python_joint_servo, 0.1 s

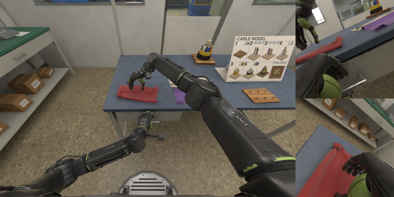R joints 79 -3 -75 31 101 -64 -54, 612 70 849, 0 1 -100, 17 99 1, 55, tips 15 12 125, 21 82 126, 4 82 126, -13 83 122, -28 84 109. L joints 21 22 -66 112 -26 -64 81, 437 -25 743, 39 -30 -87, -91 0 -41, 33, tips 15 -23 124, 21 -70 125, 4 -71 125, -12 -72 122, -28 -74 109. Torso joints 353. Base. Head 0 48. Camera 102 1 1320, 67 0 -74, 0 -100 0
right.servo_j([1.385, -0.057, -1.308, 0.544, 1.755, -1.122, -0.943])
right.gripper.move(0.055)
right.move_thumb(0.015, 0.012, 0.125)
right.move_index(0.021, 0.082, 0.126)
right.move_middle(0.004, 0.082, 0.126)
right.move_ring(-0.013, 0.083, 0.122)
right.move_little(-0.028, 0.084, 0.109)
left.servo_j([0.374, 0.376, -1.158, 1.957, -0.450, -1.124, 1.416])
left.gripper.move(0.033)
left.move_thumb(0.015, -0.023, 0.124)
left.move_index(0.021, -0.070, 0.125)
left.move_middle(0.004, -0.071, 0.125)
left.move_ring(-0.012, -0.072, 0.122)
left.move_little(-0.028, -0.074, 0.109)
torso.move(0.353)
base.move(0.000, 0.000, 0.000)
head.move(0.001, 0.837)

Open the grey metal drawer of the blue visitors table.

right.gripper.move(0.054)
right.move_middle(0.004, 0.081, 0.126)
left.servo_j([0.369, 0.373, -1.159, 1.940, -0.459, -1.110, 1.424])
left.move_index(0.021, -0.071, 0.126)
left.move_middle(0.004, -0.072, 0.125)
